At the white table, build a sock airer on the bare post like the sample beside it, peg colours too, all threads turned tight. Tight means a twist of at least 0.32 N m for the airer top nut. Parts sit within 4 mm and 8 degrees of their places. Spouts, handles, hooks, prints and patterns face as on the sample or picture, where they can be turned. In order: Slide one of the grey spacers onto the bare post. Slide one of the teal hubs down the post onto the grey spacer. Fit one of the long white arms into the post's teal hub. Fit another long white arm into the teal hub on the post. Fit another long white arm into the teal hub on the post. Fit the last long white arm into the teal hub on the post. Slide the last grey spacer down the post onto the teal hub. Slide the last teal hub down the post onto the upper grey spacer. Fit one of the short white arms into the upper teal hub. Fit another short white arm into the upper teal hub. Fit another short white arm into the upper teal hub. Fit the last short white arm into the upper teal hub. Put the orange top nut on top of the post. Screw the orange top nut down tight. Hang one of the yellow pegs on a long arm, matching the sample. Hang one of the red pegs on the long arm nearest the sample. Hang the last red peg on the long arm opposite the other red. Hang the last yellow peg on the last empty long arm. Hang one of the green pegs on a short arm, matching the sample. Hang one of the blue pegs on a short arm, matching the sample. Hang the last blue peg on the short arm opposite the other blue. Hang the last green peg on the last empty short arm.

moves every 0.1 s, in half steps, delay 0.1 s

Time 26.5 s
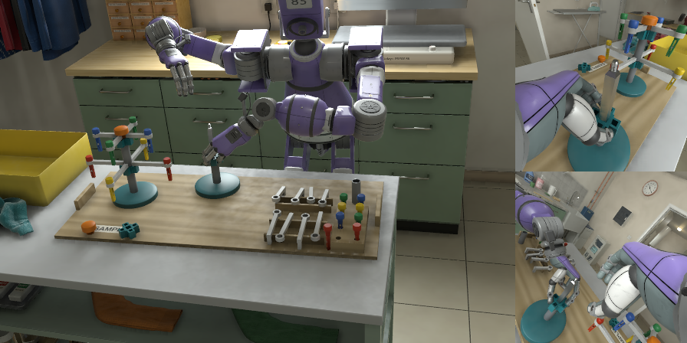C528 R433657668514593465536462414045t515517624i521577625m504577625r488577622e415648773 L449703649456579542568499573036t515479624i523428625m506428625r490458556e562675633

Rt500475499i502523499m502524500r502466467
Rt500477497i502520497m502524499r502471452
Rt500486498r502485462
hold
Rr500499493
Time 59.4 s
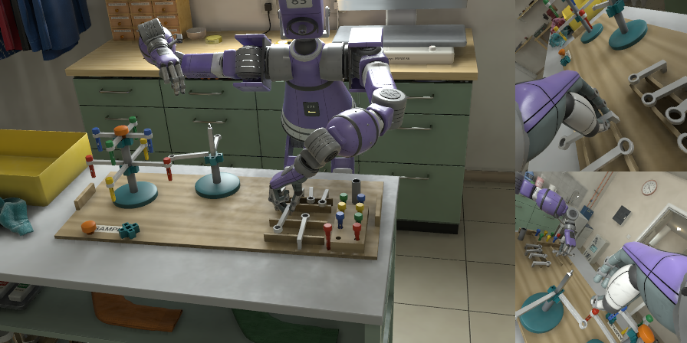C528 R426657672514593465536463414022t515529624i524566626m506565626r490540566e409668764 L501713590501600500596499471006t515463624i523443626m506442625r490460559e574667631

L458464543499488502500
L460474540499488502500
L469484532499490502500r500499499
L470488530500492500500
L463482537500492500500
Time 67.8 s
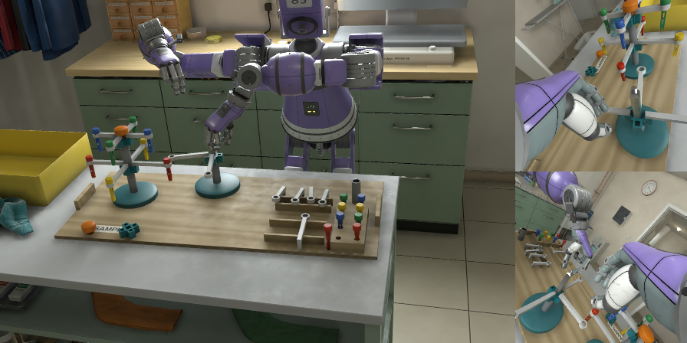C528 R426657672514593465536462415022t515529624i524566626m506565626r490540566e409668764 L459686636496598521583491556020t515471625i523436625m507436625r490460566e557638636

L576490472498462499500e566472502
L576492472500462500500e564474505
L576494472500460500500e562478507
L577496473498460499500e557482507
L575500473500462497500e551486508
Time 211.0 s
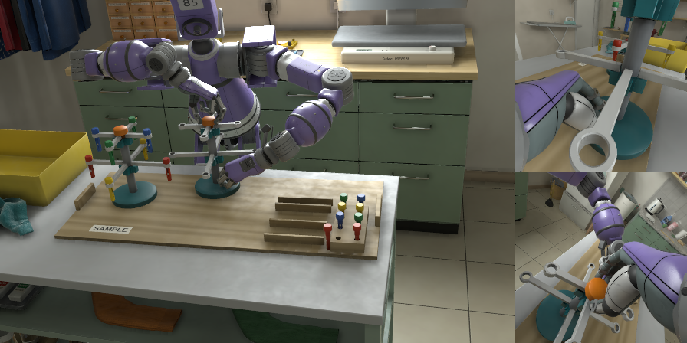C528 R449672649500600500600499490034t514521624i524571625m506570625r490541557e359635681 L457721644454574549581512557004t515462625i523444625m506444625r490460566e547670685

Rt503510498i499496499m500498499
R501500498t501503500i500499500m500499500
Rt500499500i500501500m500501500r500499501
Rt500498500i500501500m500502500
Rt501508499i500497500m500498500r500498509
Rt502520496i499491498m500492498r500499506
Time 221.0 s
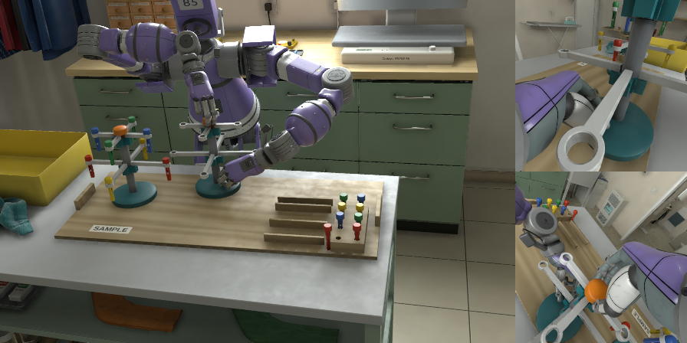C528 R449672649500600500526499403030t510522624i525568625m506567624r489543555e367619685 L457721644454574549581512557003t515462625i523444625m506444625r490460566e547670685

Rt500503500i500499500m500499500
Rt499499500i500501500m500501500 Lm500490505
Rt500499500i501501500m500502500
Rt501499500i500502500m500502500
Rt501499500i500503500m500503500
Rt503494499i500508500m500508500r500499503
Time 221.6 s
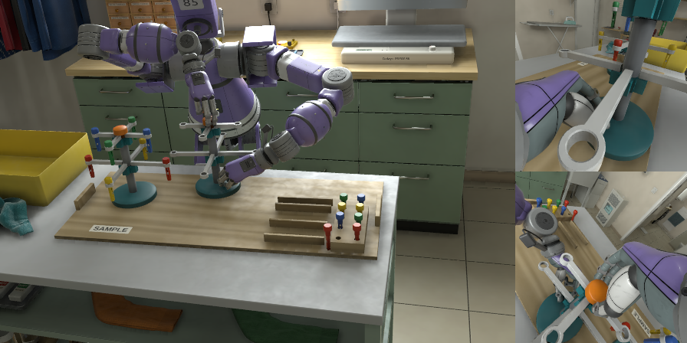C528 R449672649500600500526499403036t508519624i525570625m506570625r489543555e367619685 L457721644454574549581512557004t515462625i523444625m507444625r490460566e547670685

Rt506494500i499506500m500508500r501498506
Rt506497500m500504500r501498508 Lm499491505
Rt503501501
Rt501503500r500499505
hold
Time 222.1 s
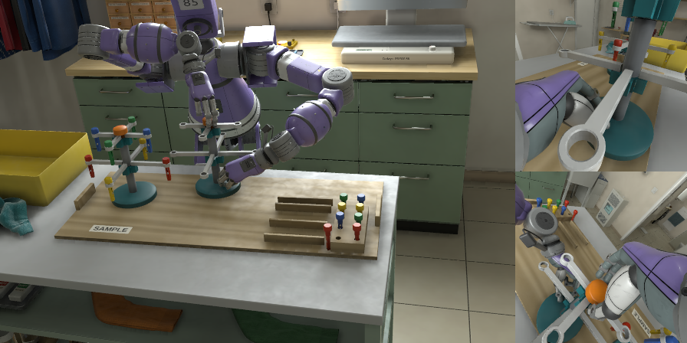C528 R449672649500600500526499403048t514514624i524577625m506577625r490541563e367619685 L457721644454574549581512557004t515462625i523444625m506444625r490460566e547670685

hold
R500500497502468501500
R500500497502436501500m500501500
R500500497500422500500 Lm499491505
R500500497498418499500
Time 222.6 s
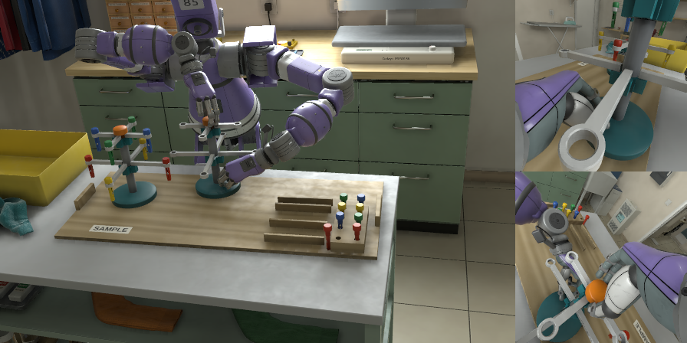C528 R449672649500600500545500411045t515517624i524577625m506577625r490540566e363623685 L457721644454574549581512557004t515462625i523444625m506443625r490460566e547670685

R500500497500418500500
R501502496501424498500t500502500i500497500m500498500e487546488
R501504496501450498500t500505500i500495500m500496500
R502504497500480500500i500495500
Rt500499500i500495500m500496500
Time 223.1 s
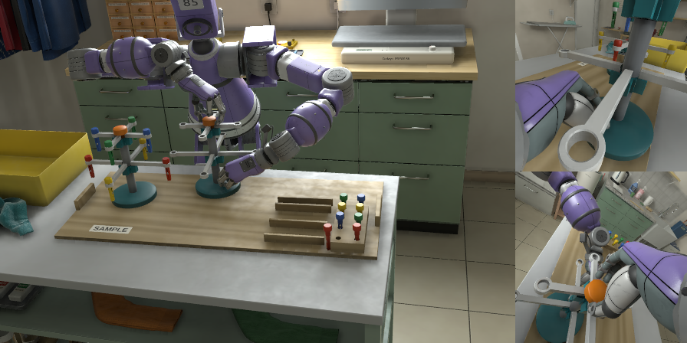C528 R450672649501600500590500456042t515518624i524574625m506576625r490540566e357635682 L457721644454574549581512557004t515462625i523444625m506444625r490460566e547670685

Ri500495500m500496500
R500502497i500495500m500496500
R500502497500508500500i500495500m500496500
R500502497500542500500i500499499m500496500
R498502499500580500500m500496500
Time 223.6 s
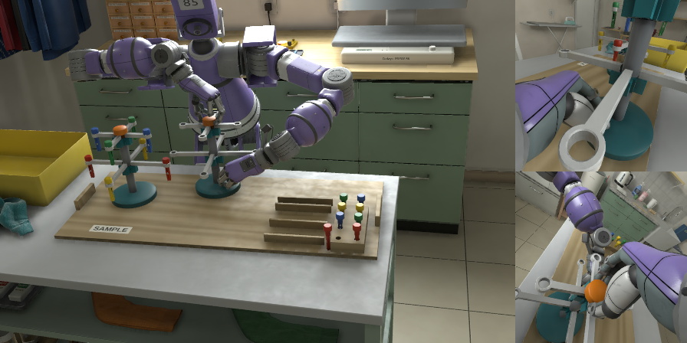C528 R450672649500600500590500456037t515516624i524568626m506570625r490540566e358635682 L457721644454574549581512557004t515462625i523444625m506443625r490460566e547670685

R498502499500602500500m500496500
R500500497500610500500t501513498i499493499m500495498
R499500494500578500500t503530493i498485497m499486495r500501498e551448505
R498500496498538499500t505543484i497479493m499479490r500500497
Rt506540486i497482493m499481491
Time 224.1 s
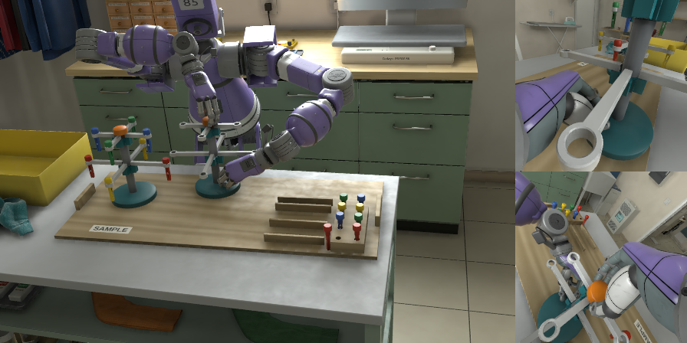C528 R450673649500600500534500406033t513519624i524566625m506568625r490540565e366621685 L457721644454574549581513557004t515462625i523444625m506443626r490460566e547670685

Rt507543483i496480492m499479490r500500497 Lm500492504
Rt506537487i497483494m499482492
Rt502516497i499492498m500492497r500500499
Rt500499500i501500500m501500500r500500502 Lm499493504
Rt500499500i500501500m501501500
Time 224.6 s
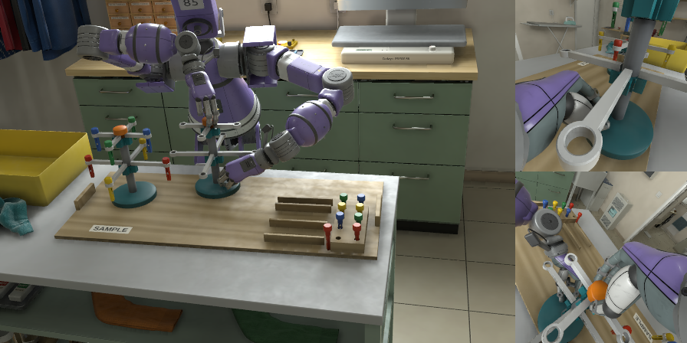C528 R450672650501600500530499405032t513520624i524566625m505568625r490540561e367620685 L457721644454574549581513557004t515462625i523444625m507443626r490460566e547670685

Rt499499500i500502500m500502500
Rt500499500i500502500m500502500
Rt500497500i500505500m500505500
Rt501495500i500509500m500507500r500500501 Lm499493504
Rt501497500i499508500r500500502
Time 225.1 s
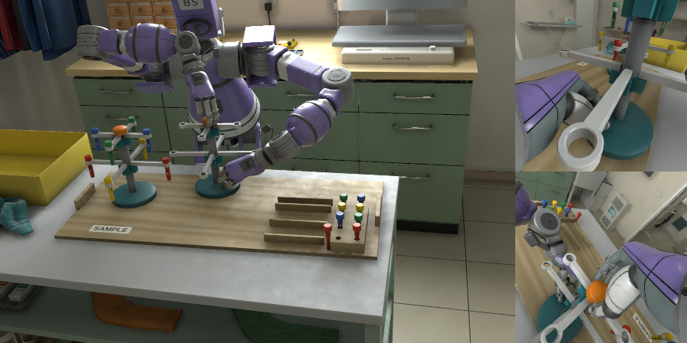C528 R450672649501600499530499405041t513516624i525570625m506573626r490540563e367620685 L457721644454574549581513557004t515462625i523444625m506443625r490460566e547670685

Rt501500500 Lm499494504
Rt501503500
Rr500500501
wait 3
R501500498502492501500
R501500498502454501500
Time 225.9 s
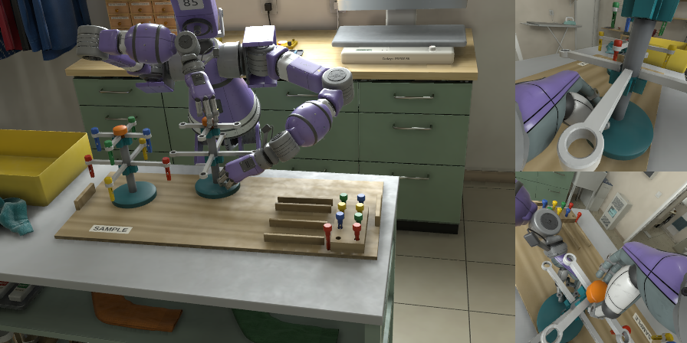C528 R450672649501600499530499405046t515516624i524577625m506577625r490540566e367620685 L457721644454574549581513557004t515462625i523444625m506443625r490460566e547670685

R500500497502414501500
R496500495500392500500e447570491 Lm499495503
R498500496500390497500e470580480
R501500496501388498500e494592468
R501502496500388500500
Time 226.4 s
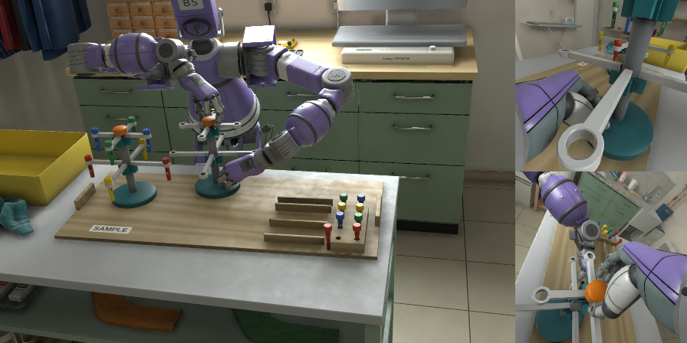C528 R449672650499600500584500447046t515516624i524577625m506577625r490540566e358633682 L457721644454574549581513557004t515462625i523444625m506443625r490460566e547670685

R501504496500386500500
R501502498500386500500
R501502498500384500500
R501502498500384500500t500502500i500498500m501497500e599500471 Lm499495504
R500502497500386500500t500505500i500495500m501495500
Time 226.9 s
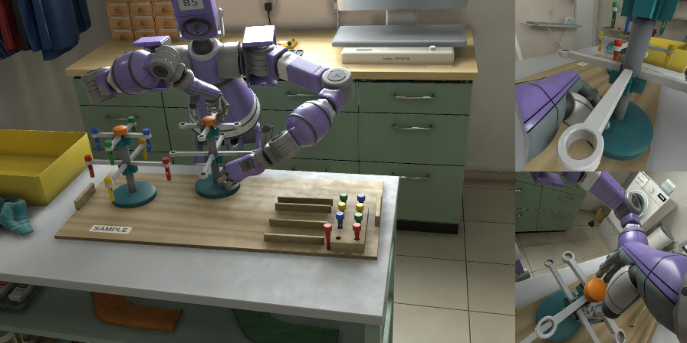C528 R450672649500600500590500543046t515516624i524577625m506577625r490540566e372649672 L457721644454574549581512557004t515462625i523444625m506443625r490460566e547670685

R500500497499390502500m500495500e610468490 Le497504498
R502502497499426502500t500504500i500495500m500495500
R502502497498472503500t500504500i500499500
R498504496499536504500t501512498i499494499m500494498r500500499e465496504
R497504498500584503500t502528492i498486497m499488495r500500497 Lm499496503
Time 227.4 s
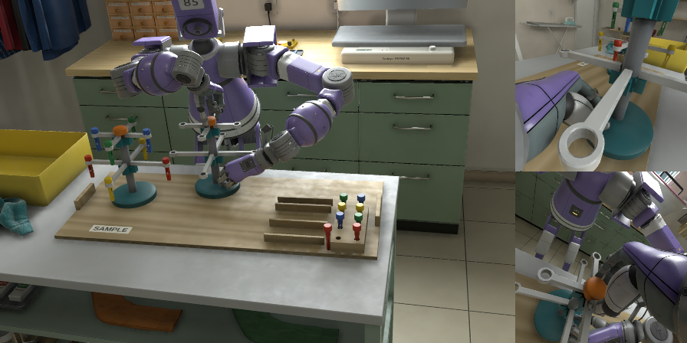C528 R450672649501600500539499592036t515521624i524573625m506571625r490540566e392645670 L457721644454574549581513557004t515462625i523444625m506443626r490460566e547669685

R497502498500610500500t505536487i498481495m499484493
R500502497500616500500t507530490i498484496m499487495r500500497
R501500498500616500500t509526492m500487496r500500497
R501500498498616499500t510521494i498488497m500491497e411464543
R501502498500612497500t510516497i498492499m500494499r500500497
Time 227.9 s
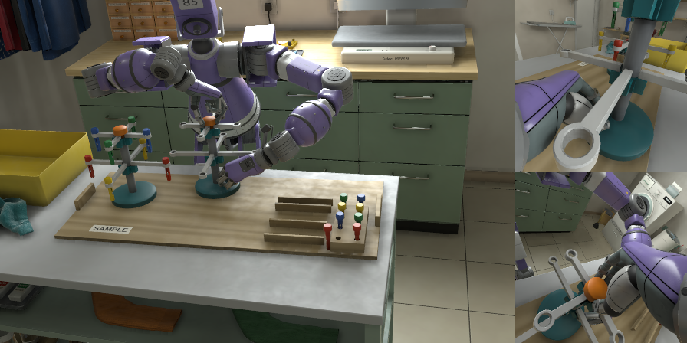C528 R449672649499600500596501529030t510524624i524570625m506568624r490540562e368644675 L457721644454574549581513557003t515462625i523444625m506444625r490460566e547669685

R503502500500610497500t511511498i499495499m500497499r500501497e457430545
R503500500500608497500t511507500i499497500m499498500
R503500502500606500500t512505500i499498499m499499500r500501498
R506502505500606500500t511503501i499499500m500502501r500501499
R508502506500610500500t512501501r500500501e555446503 Lm499494504
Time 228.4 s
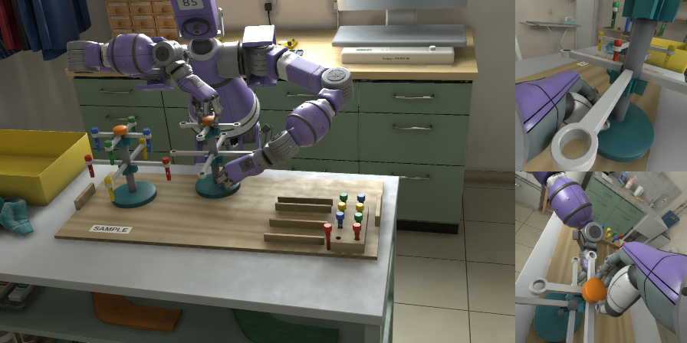C528 R449673648500600500578500437028t505525623i524569625m506566624r490541558e358627685 L456721644454574549581512557003t515462625i523444625m506445625r490460566e547669685

R509500504498586499500t511499501i500501500r500500503e552472491
R510500503498544499500t513498501m500502500r500498508 L508522499500498497500m499493504
Rt516496502m500502500
Rt518496502r500499505
Rt521495502
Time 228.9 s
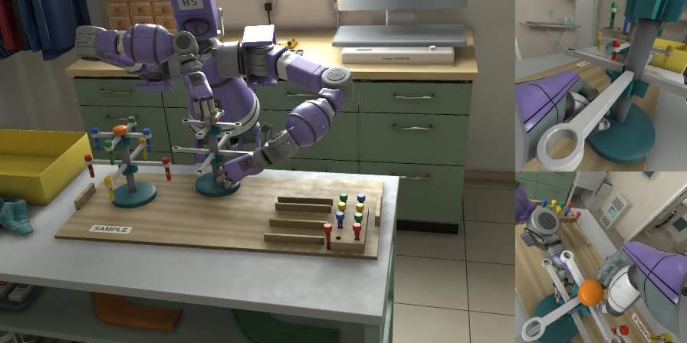C528 R448672649500600499531499405028t504527622i524569625m506569625r490540564e366620685 L456721645454574549581513557003t515462625i523444625m506444625r490460566e547669686

Rt523495502
Rt524495502 L508524496m499493504
Rt524495501
Rt524495501 Lm499492504
hold
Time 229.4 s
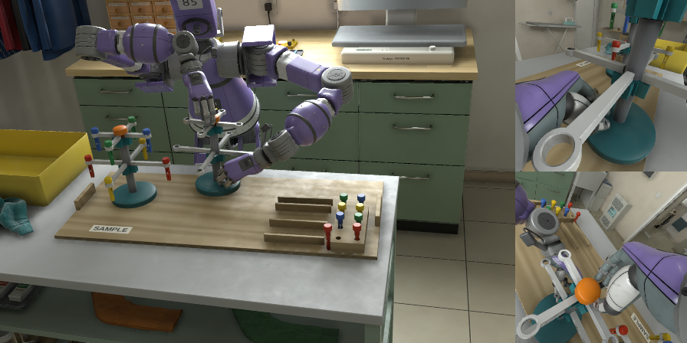C528 R448672649500600499531499405029t510526624i524569625m506570625r490540566e366620685 L456721645454574549581513557003t515462625i523444625m507445625r490460566e547669686

Rt522494500
Rt522493500
R513508502 Lm498491504
Rt521493500 Lm498491505
Rt520493500 Lm498490505
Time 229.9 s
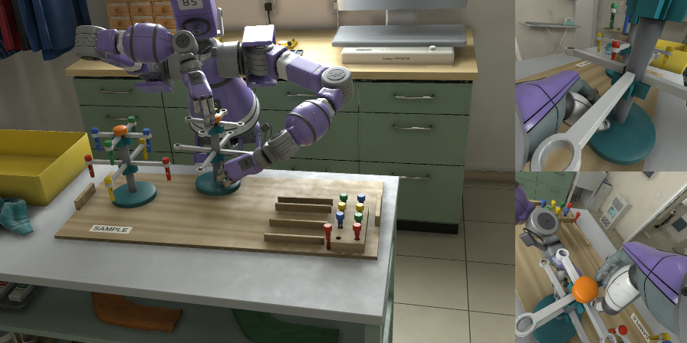C528 R448672649500600499531499405029t515526624i524569625m506570625r490540566e366620685 L456720645454574549581513557003t515462625i523444625m507445624r490460566e547669686

Rt520492500
R510508503
R506508502m500501501
R503508500t519491501 Lm498489506
R500508500
R500508500t517491500
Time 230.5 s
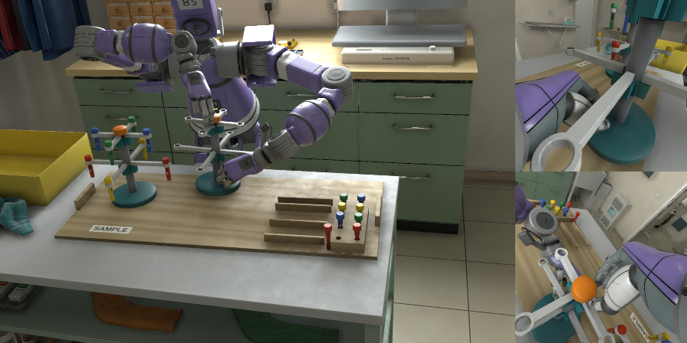C528 R447672648500600499531499405030t517525624i524569625m506570625r490540566e365620686 L456721645454574549581513557003t515462625i523444625m506444624r490460566e547669686

R500506500t516491500 Lm498489506
R500506500t515491500
R498504499t514492500
R498502499t513492500m500500499
R498502499t512492500
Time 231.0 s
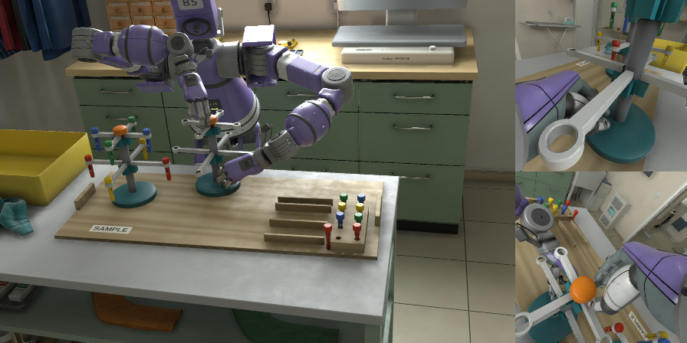C528 R444672647500600499531499405032t518523625i524569625m506570626r490540566e362621686 L456721645454574549581513557004t515462625i523444625m506443626r490460566e547669686

R498500499t510487500i500506501m500505500
R500498500t508483499i500509500m500509500
Rt504487499 Lm498491504
Rt491499500i500505500 Lm498493503
Rt488507500
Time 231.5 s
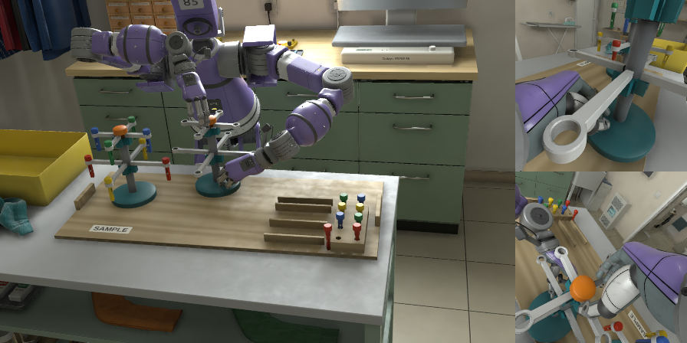C528 R444672648500600499531499405055t528507624i524577625m506578625r490540566e361622687 L457721645454574549581513557005t515462625i523444625m506441627r490460566e547669686

Rt489509500 Lm498494503
Lm499495503
R504502498502496501500 Lm499495503
R510502503500488500500t499501500 Lm499496503
R517502508500480500500
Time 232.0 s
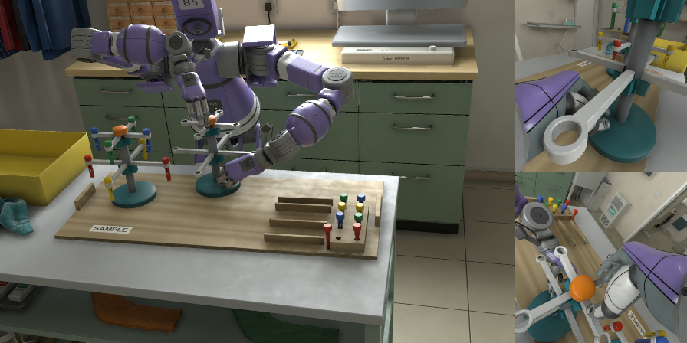C528 R444672648500600500531500405050t516514624i524579625m506579625r490540566e361622686 L457721645454574549581513557005t515462625i523444625m506441626r490460566e547669686

R520502510500476500500 Lm499497503
R520502510500476500500
R520504510500478500500 Lm499497502
R517504508501482498500t500505500i500495500m500495500 Lm499497502
Lm499498502
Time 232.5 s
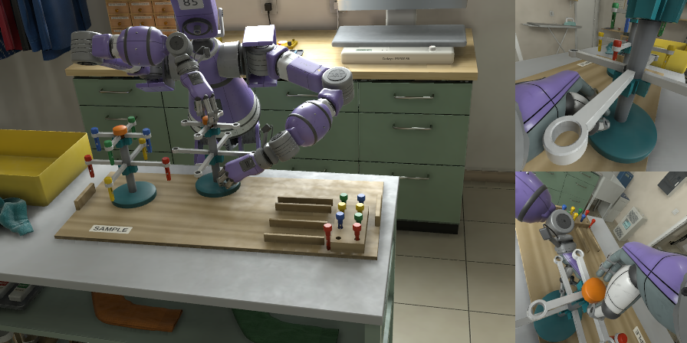C528 R448672651500600499549499413050t515514624i524579625m506579625r490540566e361624685 L457721645454574549581513557004t515462625i523444625m506442626r490460566e547669686

R502502497i500495500m500495500
Rt500504500i500495500m500495500 Lm499499502
Rt499500500i500495500m500495500
Rt500499500i500495500m500495500 Lm499499502
R500502497502512501500i500495500m500495500e509486504
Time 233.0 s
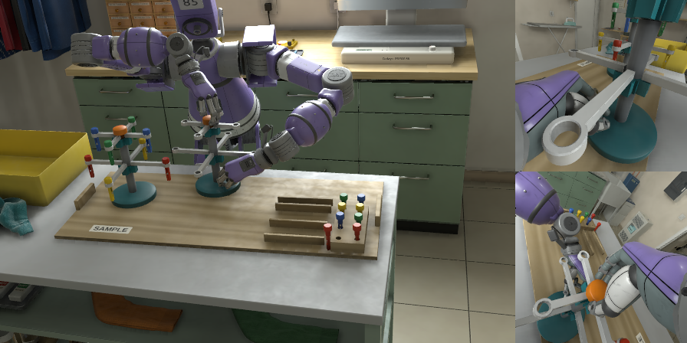C528 R449672651501600500553499415038t515519624i524572626m506571625r490540566e361625685 L457721645454574548581513557004t515462625i523444625m507442626r490460566e547669686

R500502497502540501500i500494500m500501500 Lm499500501
R501502498500564500500t500507499i500497499m500497499e547468497
R500502497499572502500t502524495i498489497m499489496r500500498e557480487
R498502496499560502500t504539487i497482493m499481492r500500497 Lm498501501
R498502496499532502500t507542483i497479492m499477490 Lm498502501
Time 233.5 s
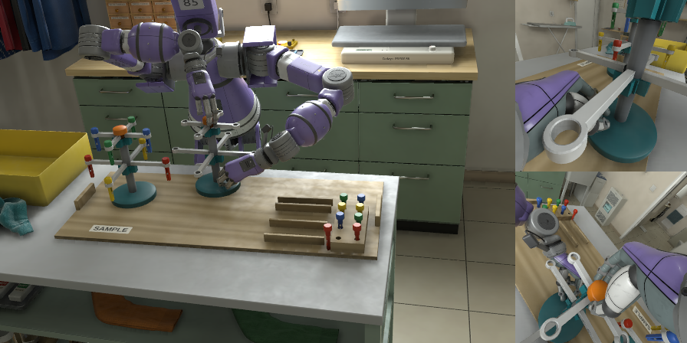C528 R450672652500600500518500402034t513520624i524567625m506571625r490540566e369619684 L457721645453574548581513557005t515462625i523444625m507441626r490460566e547670686

Rt510543482i497478492m499475489r500500497
R494500495i496479493r500500497 Lm498503500
Lm499503500
R495502496500512500500t510542482r500500497
R495502496500534500500e527502490 Lm499503500
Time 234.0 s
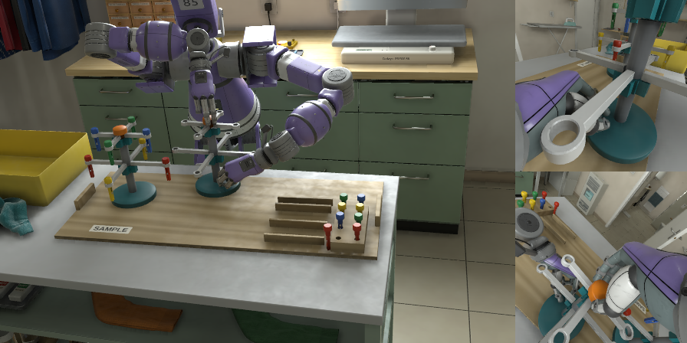C528 R450672652500600499504499400031t511522624i525565625m508571625r490540561e373618684 L457721645453574548581513557004t515462625i523444625m506442626r490460566e547670686

R495502496502542501500t512542482i495479492m497474489r500501497e534508485 Lm499504500
R494502495502528501500
Rt515542482r500501498
Lm499505499
hold
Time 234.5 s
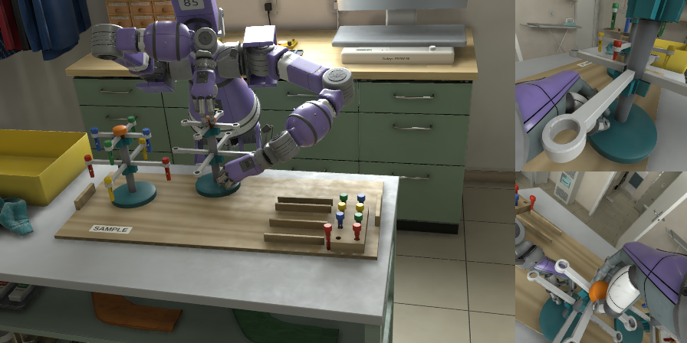C528 R450672651501600499483500401030t510522624i524565625m506571625r490541557e378619682 L457721644453574548581513557004t515462625i523444625m507442626r490460566e547670685

Rt508525493i498488496m500485495r500501500
Rt500503500i500499500m500499500r500500501 Lm498506499
Rt499499500i500501500m500501500
Rt499499500i499502500m499502500r500499500
R496502499t500499500i499502500m500502500 Lm499506499
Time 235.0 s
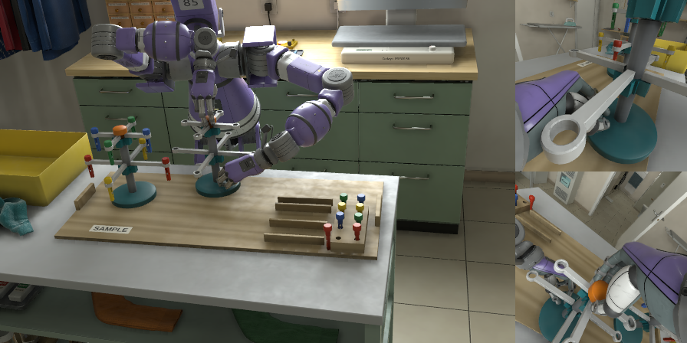C528 R450672651501600499483500401034t510520624i525567626m506572626r490541557e378619682 L456721644453574548581513557004t515462625i523444625m506442626r490460566e547670685

Rt500499500i499502500m500502500 Lm499506499
Rt501494499i499508499m500507499r500500503
Rt503495499i499510499m500506499r500499505 Lm499506499
Rt503497500m500503499r500500507
Rt503501501i500503500m500499500r500500506
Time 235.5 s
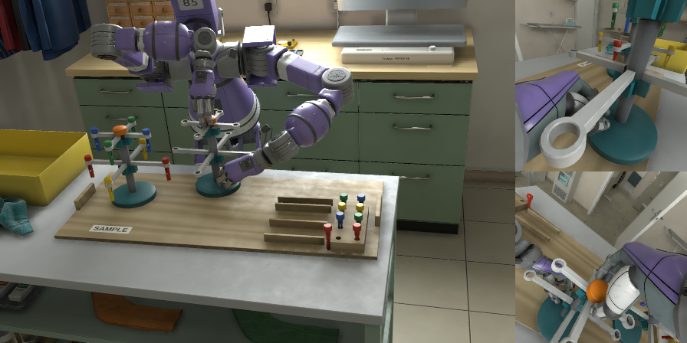C528 R449672651500600500482500402046t512515624i524575625m506578625r490541559e378619682 L456721644453574548581513557004t515462625i523444625m506443626r490460566e547670685

Ri500499501r500500504 Lm499506498
hold
Rt501501500
Ri500499500
hold
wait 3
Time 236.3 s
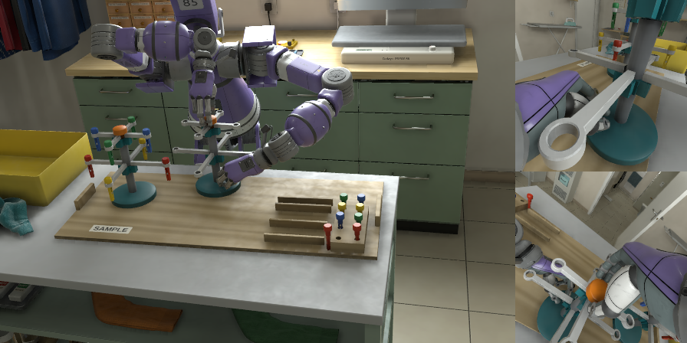C528 R449672651500600500482500402045t515517624i523577626m506577625r490540565e378619682 L456721644453574548581513557003t515462625i523444625m506444625r490460566e547670685

hold
R502500497500458500500 Lm499505499
R502498497500414500500
R500500497500394500500
R500500497500400500500t500503500i500496500m500498500e422556504
R501502496500434500500t500505500i500494500m500495500
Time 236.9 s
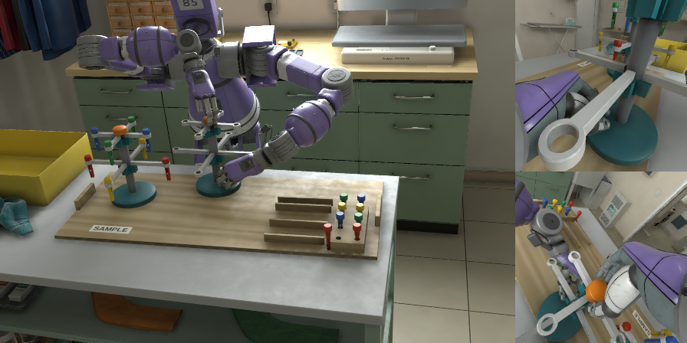C528 R450672652500600500538500407045t515517624i524577626m506577625r490540565e367626681 L456721644453574548581513557003t515462625i523444625m506444625r490460566e547670685

R502502494i500494500
R504502495501494498500t500504500i500494500m500495500
Rt500499500i500494500m500495500 Lm499504500
R502502497i500494500m500495500
R502502497500508500500i500499499m500495500
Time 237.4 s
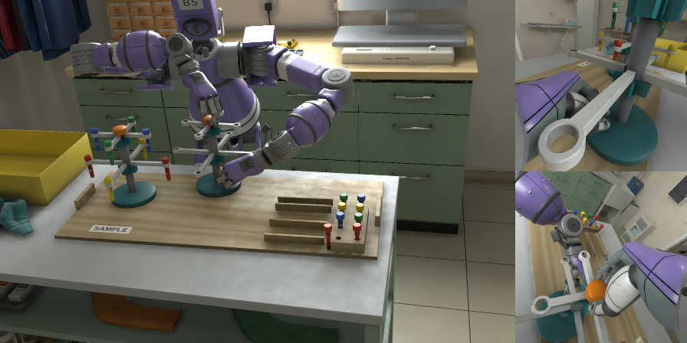C528 R450672651500600500556500417036t515518625i524569626m506570625r490540565e361631682 L456721644453574548581513558003t515462625i523444625m506444625r490460566e547670685

R501504498500544500500i500500499m500498500
R501502498502584501500t501519497i499490498m500494498r500500499e558448499
R501502498500606500500t504535490i498481495m500486494r500500497
R501500498499604502500t506542485i497477493m499481491 Lm499503500
R500500497499568502500t512544482i496478491m499478489r500500497
